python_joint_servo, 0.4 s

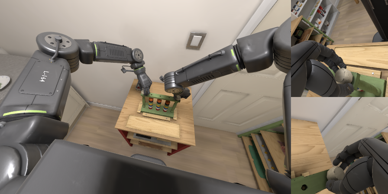R joints 118 8 -137 109 82 -73 148, 488 -102 1010, 0 0 -100, 62 -78 1, 27, tips 14 20 105, 20 60 106, 5 59 105, -8 36 47, -18 35 42. L joints 100 29 -121 80 144 -70 -104, 487 104 1007, 0 0 -100, 69 72 1, 26, tips 14 -19 104, 20 -57 105, 5 -58 105, -8 -36 47, -18 -35 43. Torso joints 807. Base. Head 12 54. Camera 127 16 1467, 57 12 -81, 21 -98 0
right.servo_j([2.058, 0.144, -2.398, 1.910, 1.423, -1.268, 2.577])
right.gripper.move(0.027)
right.move_thumb(0.014, 0.020, 0.105)
right.move_index(0.020, 0.060, 0.106)
right.move_middle(0.005, 0.059, 0.105)
right.move_ring(-0.008, 0.036, 0.047)
right.move_little(-0.018, 0.035, 0.042)
left.servo_j([1.740, 0.502, -2.117, 1.390, 2.507, -1.214, -1.810])
left.gripper.move(0.026)
left.move_thumb(0.014, -0.019, 0.104)
left.move_index(0.020, -0.057, 0.105)
left.move_middle(0.005, -0.058, 0.105)
left.move_ring(-0.008, -0.036, 0.047)
left.move_little(-0.018, -0.035, 0.043)
torso.move(0.807)
base.move(0.000, 0.000, 0.000)
head.move(0.210, 0.944)

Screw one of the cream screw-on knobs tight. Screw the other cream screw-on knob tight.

right.servo_j([1.995, 0.526, -2.343, 2.137, 0.820, -0.981, 1.901])
right.gripper.move(0.036)
right.move_thumb(0.013, 0.014, 0.105)
right.move_index(0.020, 0.065, 0.106)
right.move_middle(0.005, 0.064, 0.105)
right.move_ring(-0.008, 0.034, 0.052)
right.move_little(-0.018, 0.034, 0.047)
left.servo_j([1.874, 0.726, -2.242, 1.803, 2.213, -0.530, -0.806])
left.gripper.move(0.036)
left.move_thumb(0.014, -0.014, 0.104)
left.move_index(0.020, -0.064, 0.105)
left.move_middle(0.005, -0.063, 0.105)
left.move_ring(-0.008, -0.034, 0.052)
left.move_little(-0.018, -0.033, 0.046)
